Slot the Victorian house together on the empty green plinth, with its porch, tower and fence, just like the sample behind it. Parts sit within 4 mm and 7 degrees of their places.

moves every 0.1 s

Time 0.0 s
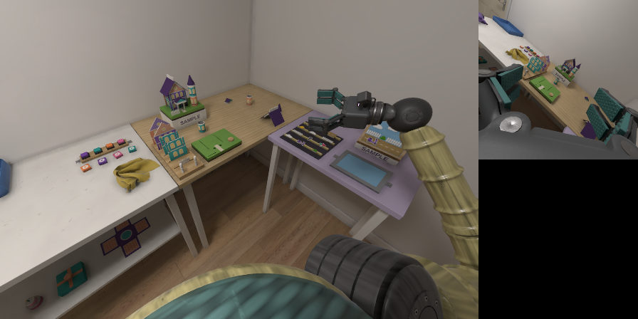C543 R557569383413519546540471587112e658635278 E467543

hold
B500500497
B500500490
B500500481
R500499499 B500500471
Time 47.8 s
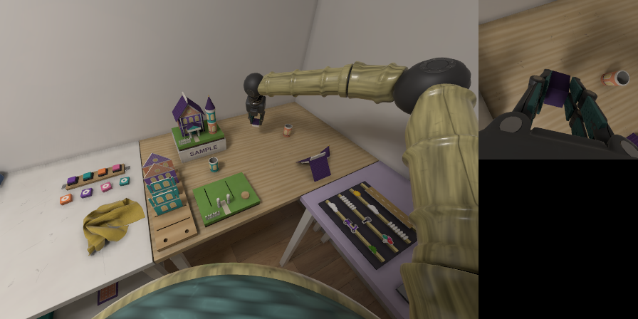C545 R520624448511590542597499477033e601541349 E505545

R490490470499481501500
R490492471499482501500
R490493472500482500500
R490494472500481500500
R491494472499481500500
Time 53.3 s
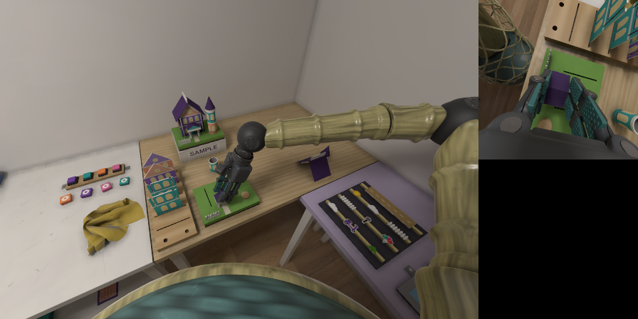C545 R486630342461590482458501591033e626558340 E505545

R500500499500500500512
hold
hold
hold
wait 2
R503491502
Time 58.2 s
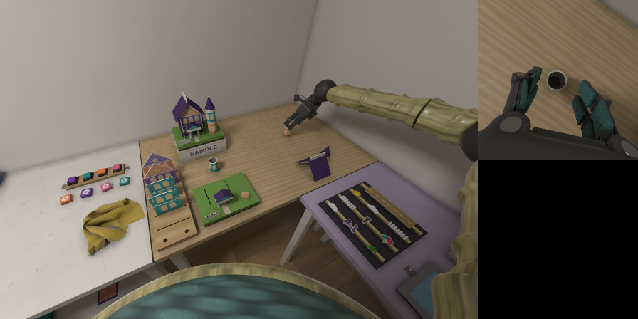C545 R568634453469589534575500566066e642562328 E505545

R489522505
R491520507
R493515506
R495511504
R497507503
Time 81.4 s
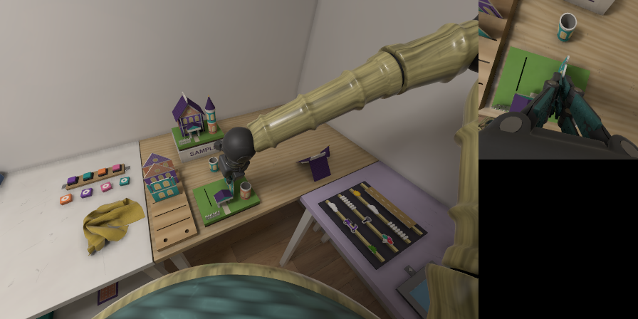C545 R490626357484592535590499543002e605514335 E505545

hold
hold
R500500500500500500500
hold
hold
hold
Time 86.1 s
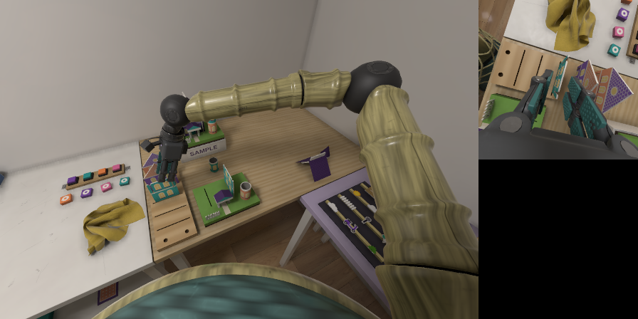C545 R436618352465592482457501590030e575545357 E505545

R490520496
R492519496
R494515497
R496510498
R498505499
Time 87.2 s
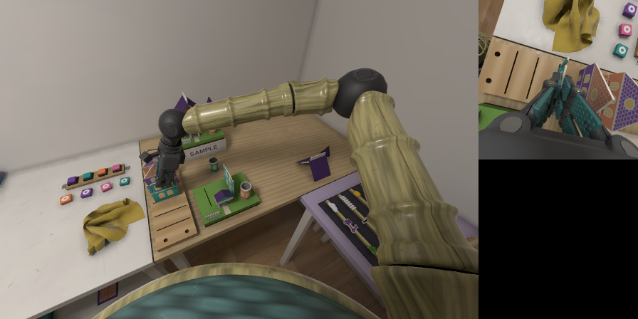C545 R432626350464592482458501591004e571549359 E505545

hold
hold
hold
hold
R500494500
R500488500500501500500
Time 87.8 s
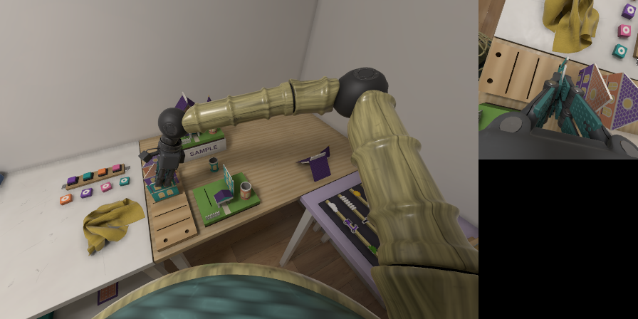C545 R432625350464592483458501591002e572549358 E505545

R502482500500505499500
R505479499500509499500
R510480499500513499500
R514485500500517499500
R516490500500518499500
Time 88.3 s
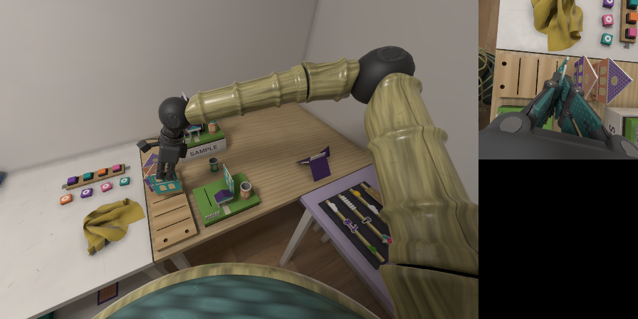C545 R437615350463592491480501598002e576538355 E505545

R515493499500518499500
R514495499500518498500
R514495500500518498500
R514496499500519498500
R515497500500519498500
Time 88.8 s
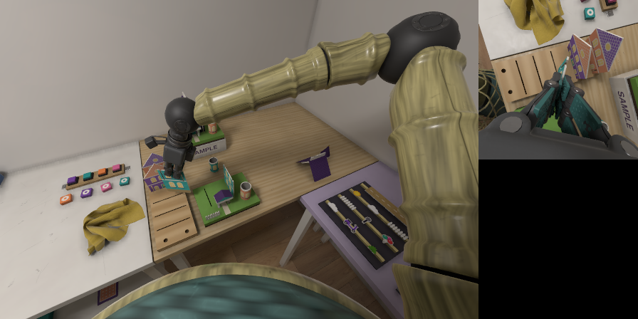C545 R446613350465594504516501599002e581523349 E505545

R514497499500519499500
R514498499500518499500
R514499500500518498500
R514499500500519498500
R514499500500519498500
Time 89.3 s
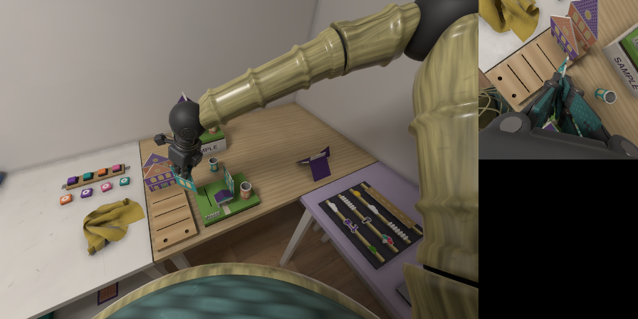C545 R454612350471594516550500587002e581511342 E505545

R514500499500519498500
R515500499500518498500
R516501499500518498500
R516503499500519499500
R516504499500519499500
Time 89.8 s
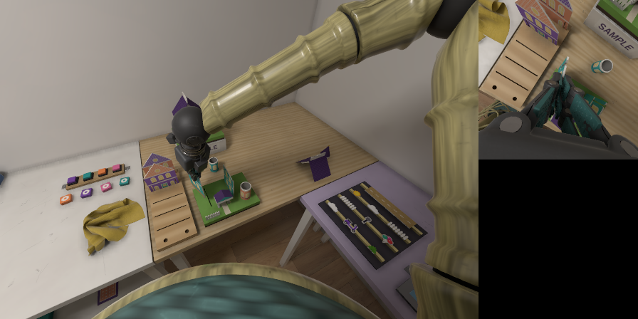C545 R462613350481595525577499564002e580501336 E505545

R517507499500518498500
R517509499500517498500e495493496
R512512499500513499500e494498500
R506512500500508499500e493501502
R502508500500504499500
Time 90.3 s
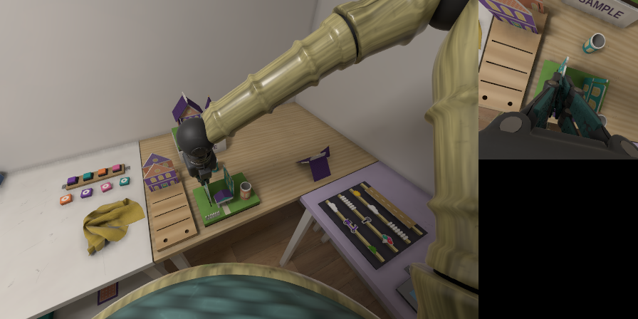C545 R469618350490595529590497544002e577498335 E505545

hold
hold
hold
hold
R500501500
R501503499
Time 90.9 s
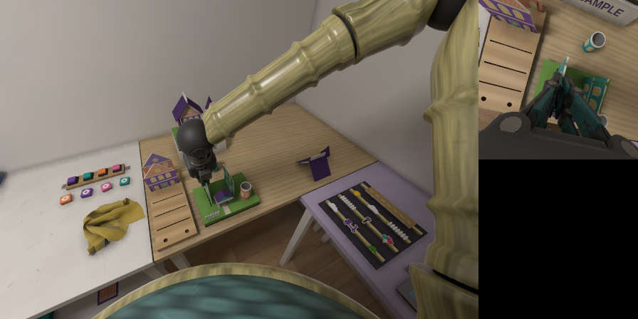C545 R469619350490595529590496543002e576498335 E505545

R501505499500500501500
R500505500
hold
R499502500
R497502499
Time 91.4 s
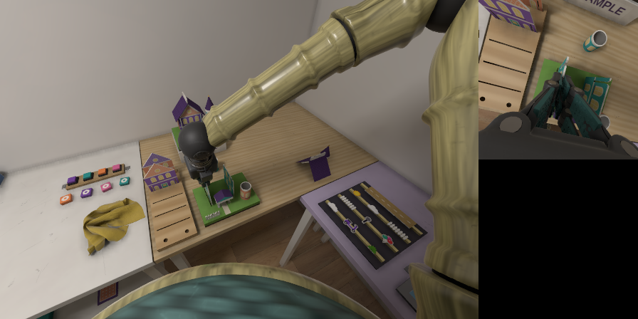C545 R469620349489595529590497543002e576499335 E505545

R496502499
R495502499
R496502499
R498502499499500501500
R500501500
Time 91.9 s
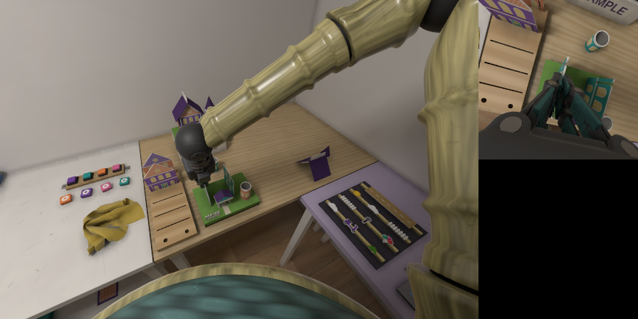C545 R468621349489595529590497543002e574499336 E505545

R502501501499500502500
R504501502499500502500
R504502502
R503503502
R501504501500500500500
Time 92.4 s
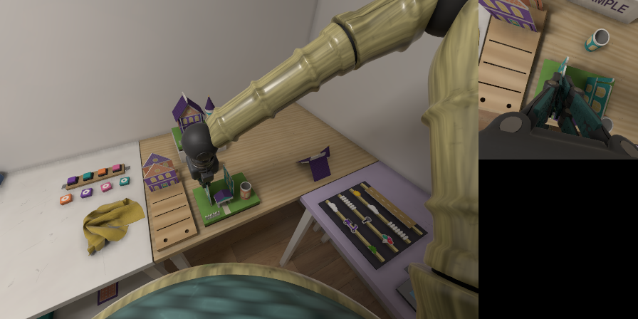C545 R469622350487595528590500543002e578501336 E505545

R500505499501500500500
R501505498502500501500
R501504497503500501500
R502504497504500501500
R502504496504500501500
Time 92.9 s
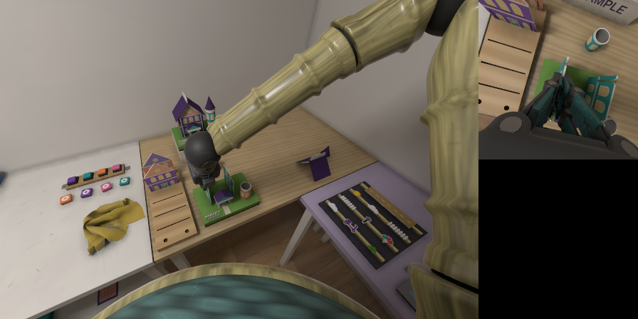C545 R470624348485593533590500543002e577500336 E505545

R502504497504500501500
R501505498502500501500
R500506500
hold
R500500500
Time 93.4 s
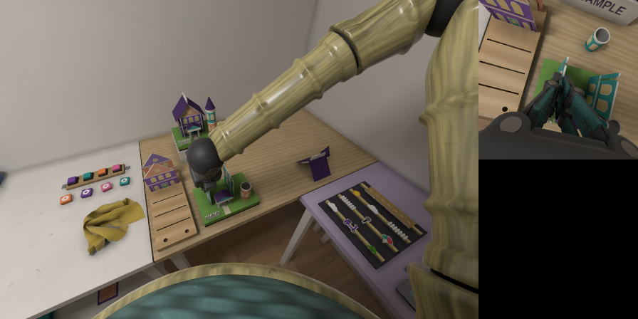C545 R470625348483592536590500543002e577501337 E505545

hold
hold
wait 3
R500500500500500499516
hold
hold
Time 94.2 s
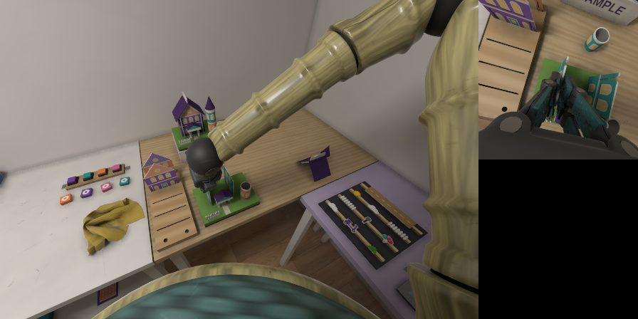C545 R471625348484592536591499543018e577500336 E505545

hold
hold
hold
R501491497
R502482493500499500500
R502473490500495500500
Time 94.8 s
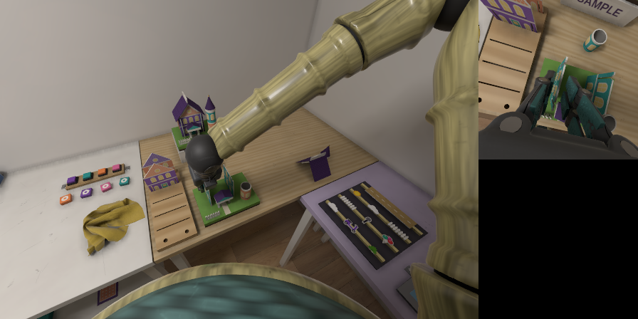C545 R471621346484592536590499543022e578498334 E505545

R500469491500490500500
R494471497500486500500
R489478504500484500514
R485484508499483500500
R484487509499483500500
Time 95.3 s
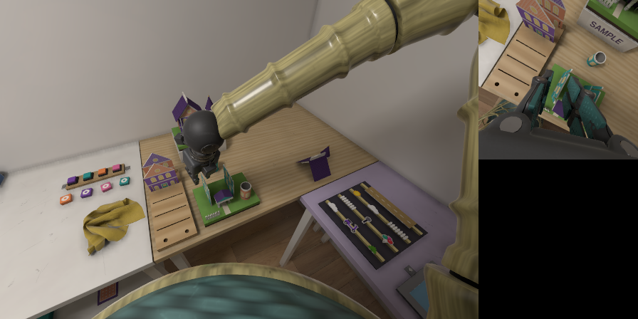C545 R467608346475592530576499565035e586495330 E505545

R484490509500483500500
R484492509500482501500
R485493509500482501500
R486493509500482500500
R486494510500483500500
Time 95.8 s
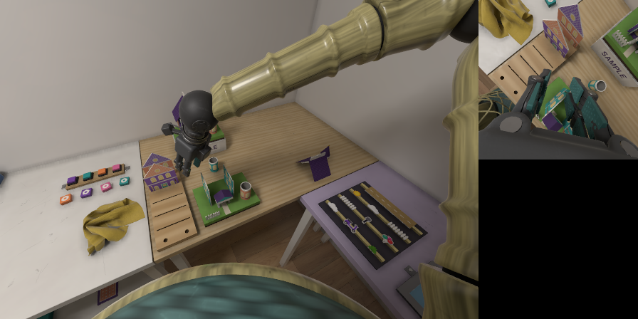C545 R458603351467592520550500587036e589503335 E505545

R485495509500483500500
R485496509500482500500
R485496509500482501500
R485497509500483501500
R485498510500483500500
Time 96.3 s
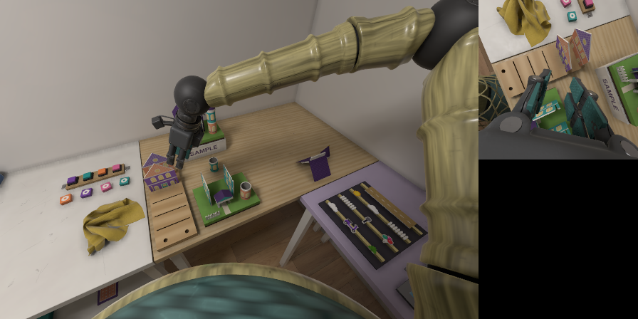C545 R450601356462592507519500598036e588516343 E505545

R485498510500482500500
R484498510500482500500
R483499510501483501500
R483500510501483501500
R482501510500483500500
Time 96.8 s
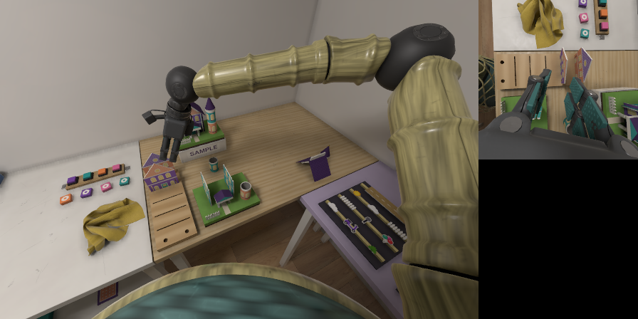C545 R441600361461592494485500599036e582529351 E505545

R480503511500483500500
R478507511500483500500
R479511509500485500500
R485512504500491500500
R492511500501496500500
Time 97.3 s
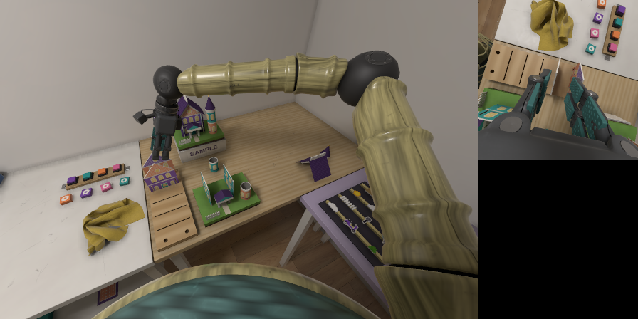C545 R431604366465592483458501591036e570540356 E505545

R497506499
hold
R500500500
hold
R500501499
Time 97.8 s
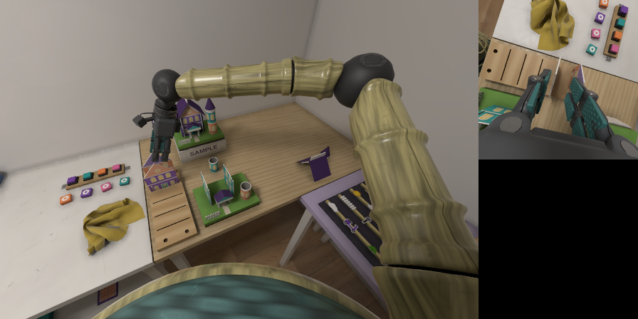C545 R430606366465592483457500590036e569541357 E505545

R497507498
R494515496499500501500
R491521495
R491523495
R492521496
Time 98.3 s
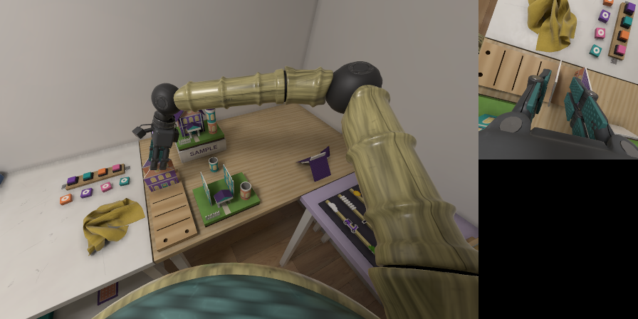C545 R426616364464592482457501590036e566546358 E505545

R493517497
R495512498
R497508498
hold
hold
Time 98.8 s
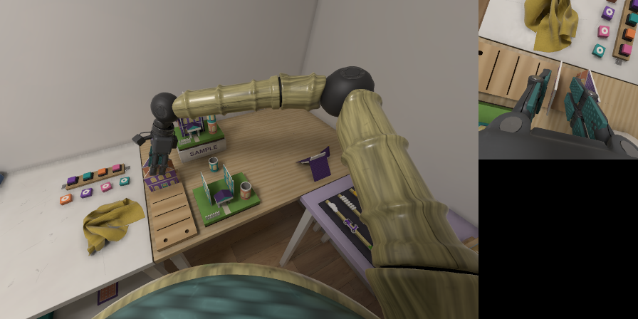C545 R425620363464592482457501590036e564549359 E505545

R500500500500501500464
hold
hold
hold
hold
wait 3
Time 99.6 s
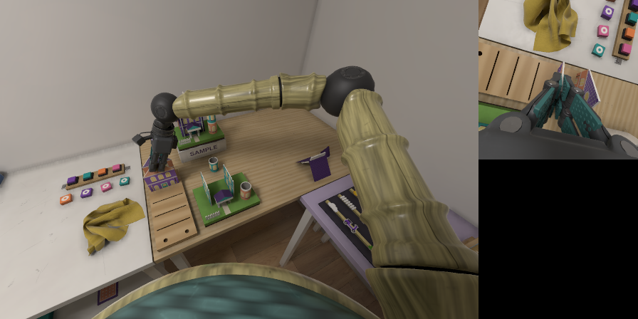C545 R425620363464592483458501591002e564548359 E505545

R500494500
R500488500
R500482500
R500476499
R504465498
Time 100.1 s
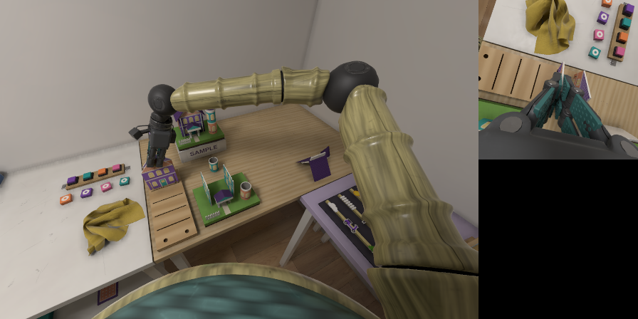C545 R425613363464592483458500591002e565545358 E505545

R509457497
R520457494500499500500
R531462491
R539469489
R543474488
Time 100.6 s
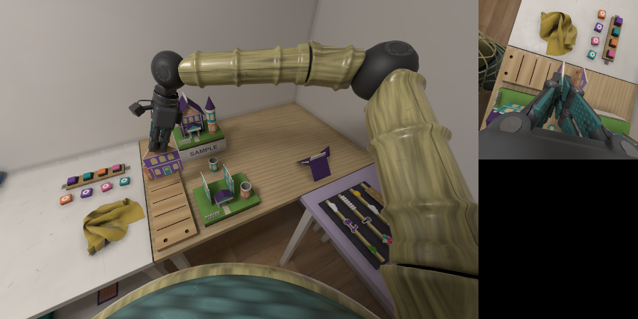C545 R438592359464592483458500591002e578534353 E505545

R545479487499500499500
R547483487
R548487487
R549491487499499499500
R550495486
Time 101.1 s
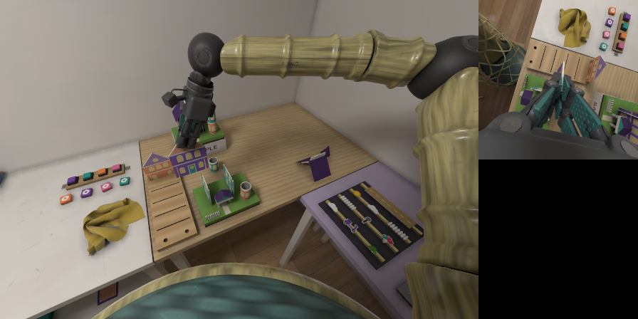C545 R463583352464592483457501590002e603531345 E505545

R548500487
R541507489
R532513491
R519515495
R507513498
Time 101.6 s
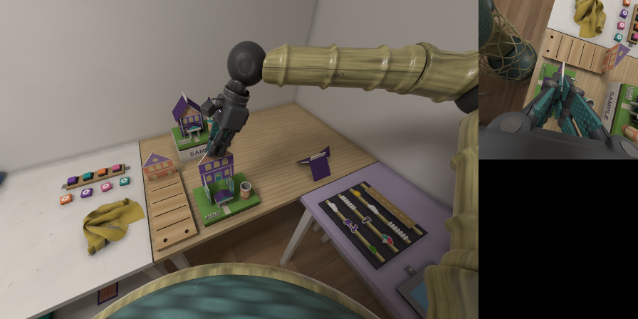C545 R483587347464592482457501590002e622535336 E505545

R501508499
R499503500
hold
hold
hold
R500500501
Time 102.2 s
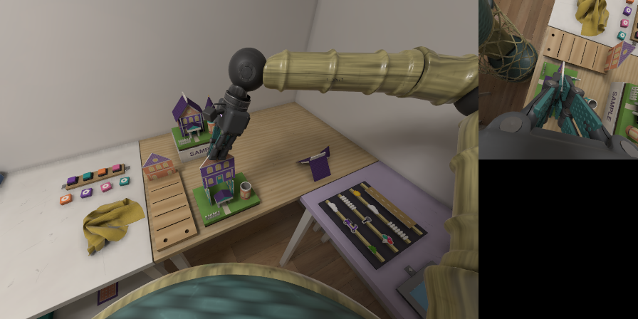C545 R483589347465592482457502590002e623536336 E505545

R500501501
R500502500
R500503500
R500504500
R500505500
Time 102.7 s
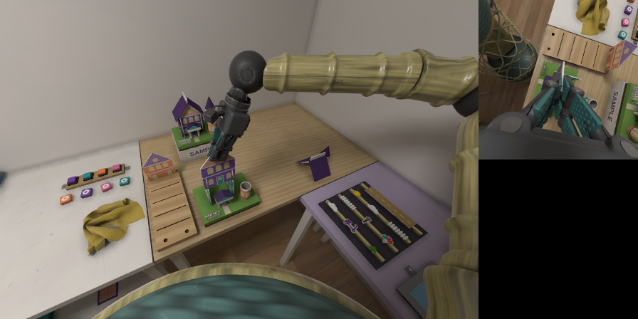C545 R484590347465592482457502590002e623537336 E505545

R500506500
R499506500
R499505500
R500505500
R500506500500500500500
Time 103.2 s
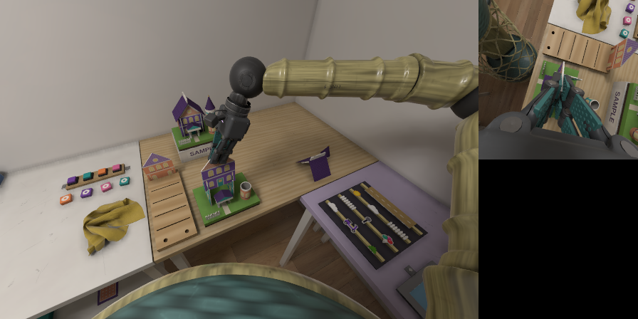C545 R484593347465592482457501590002e623538337 E505545

R499507499
R499507499
R500506500
R500506500
R500507500
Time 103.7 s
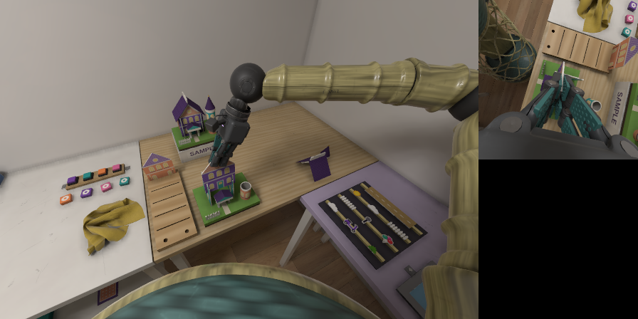C545 R483597347464592482457501590002e623540337 E505545

R499507500
R499506500
R500506499
R500506500
R500506500
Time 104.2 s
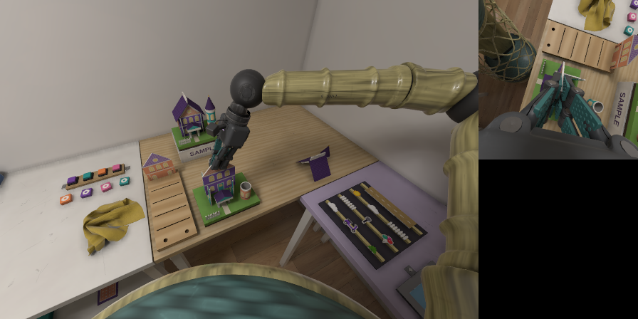C545 R484600347464592482457501590002e623541338 E505545

R499506500
R499506500
R500506500
R500506500
R500506500
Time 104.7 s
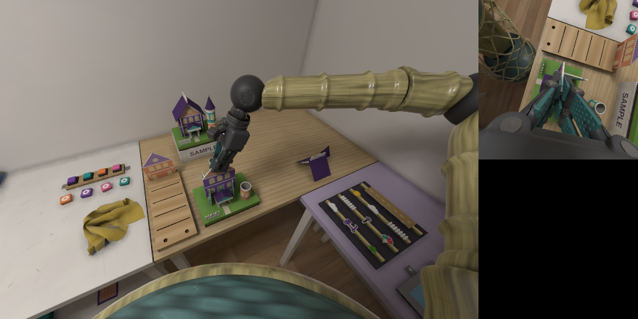C545 R483603347464592481457501590002e623543338 E505545

R499507500
R499507500
R500506500
R500507500
R500507500
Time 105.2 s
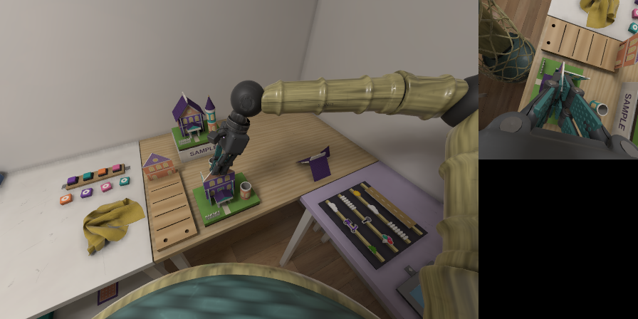C545 R483606347464591481457501590002e623544339 E505545

R500507500
R500506500
R500506500
R500507501
R500507501
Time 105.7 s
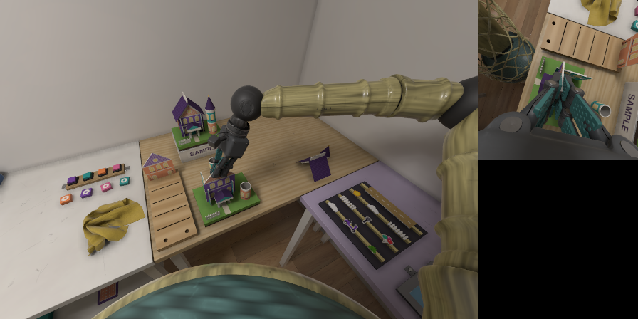C545 R483609347464591481457502590002e623546339 E505545

R500506500
R500506500
R500506500
R500506500
R500507500
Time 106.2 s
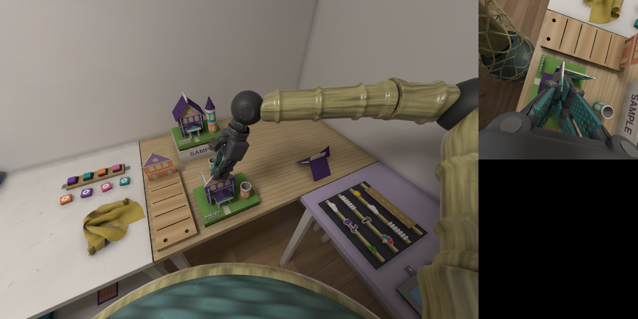C545 R483612347464591481457501590002e623547340 E505545

R500507500
R500507500
R500507500
R500506500
R500506500
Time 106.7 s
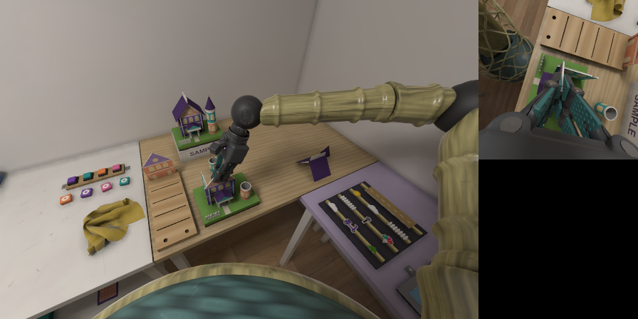C545 R483615347464591481457501590002e623548340 E505545

R500505500
hold
hold
R500500500500500500500
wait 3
R500500500500500500516
hold
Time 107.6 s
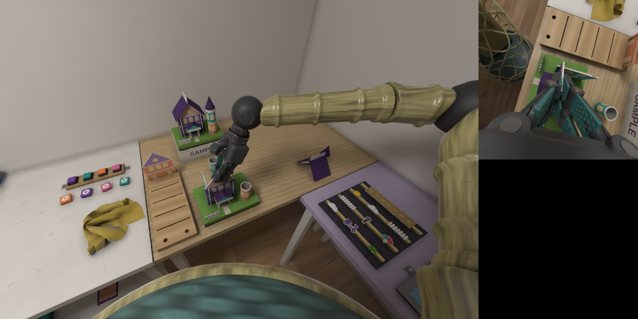C545 R484615347464591482457501590005e623549340 E505545

hold
R499500500
hold
hold
hold
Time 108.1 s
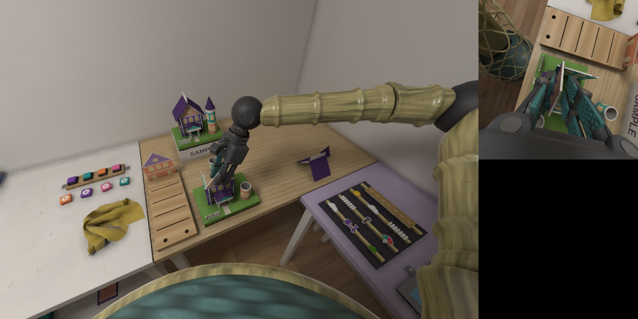C545 R483615347464591482457501590022e623549340 E505545

R503493501
R507484503500500499500
R508471508
R503462513500500500514
R487464519
